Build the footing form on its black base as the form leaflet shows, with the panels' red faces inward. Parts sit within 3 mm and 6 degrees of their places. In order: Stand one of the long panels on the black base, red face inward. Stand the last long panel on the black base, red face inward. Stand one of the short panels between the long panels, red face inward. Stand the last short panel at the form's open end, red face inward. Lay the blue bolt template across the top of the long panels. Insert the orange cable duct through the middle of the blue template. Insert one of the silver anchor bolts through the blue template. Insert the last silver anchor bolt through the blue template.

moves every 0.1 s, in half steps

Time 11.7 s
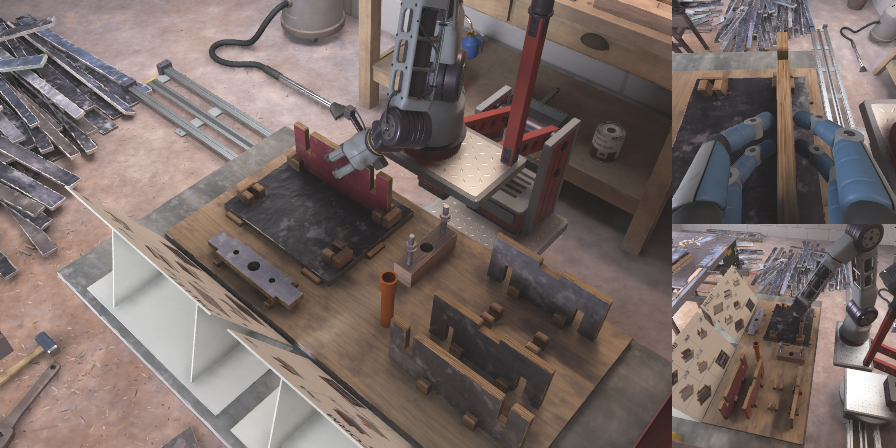C547 R499750527452573549570499571021t518482647i518519647m482519647r482482646e547630552

R500470500t500493500i500507500m500507500r500492500
R501442497500502500500t500491500i500509500m500509500r500491500
R503424488500508500500
R511428459501528502500
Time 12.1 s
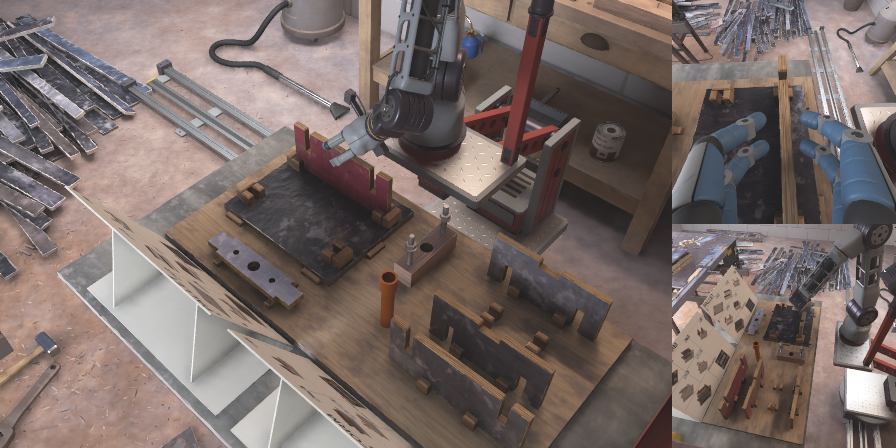C547 R500738526454573550573499568039t518472647i518527647m482527647r482473646e549628560

R519446427503550501500
R522470408503562501500
R524482407503564501500
R524492407503564501500
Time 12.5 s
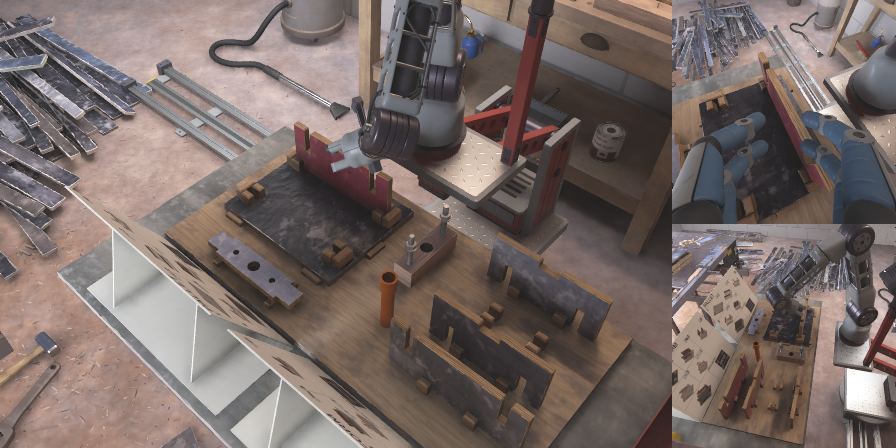C547 R505731508478572566594499533040t518472647i518528647m482528647r482473646e544632545

R525496409500564500500
R523498410500564500500
R523500410500564500500
R523502410502564499500
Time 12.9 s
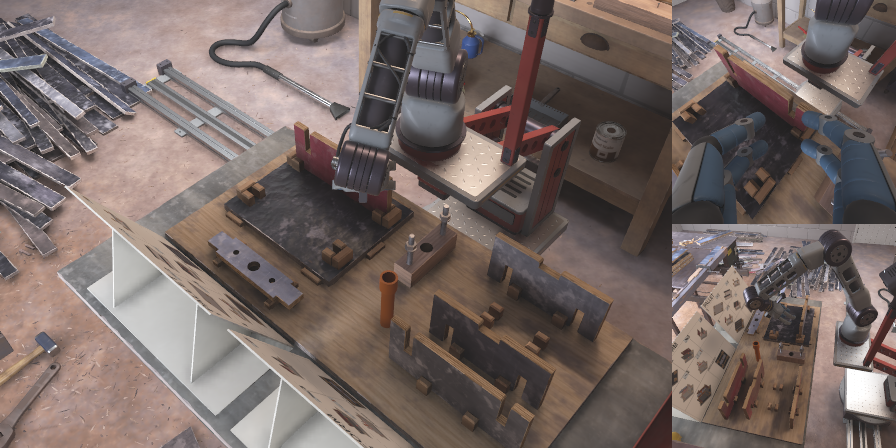C547 R511731490508572569599499489040t518472647i518528647m482528647r482473646e536642528

R524500412502564499500
R524502412502564499500
R524500414500566500500
R524500414500566500500
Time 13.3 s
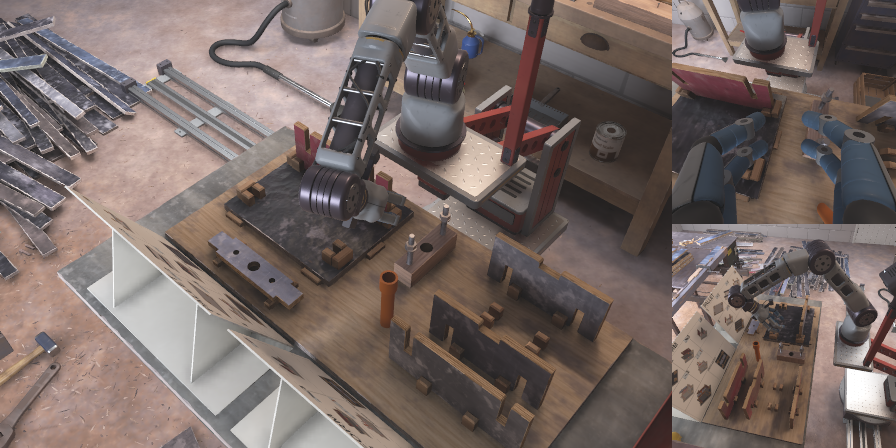C547 R517731472538571559585499447040t518472647i518528647m482528647r482473646e529651517

R523500416500566500500
R524502414500564500500
R527500415500564500500
R527500415500566500500
